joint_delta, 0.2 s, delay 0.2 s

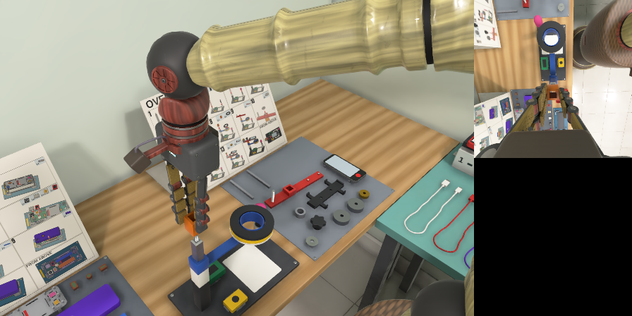R joints -26 -13 22 100 0 70 116, 418 188 289, 1 0 -100, -100 0 -1, 25. Torso joints 63. Base. Camera 32 440 795, 57 -52 -64, -67 -74 0

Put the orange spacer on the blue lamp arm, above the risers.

R500500505505501492499490 B500500500
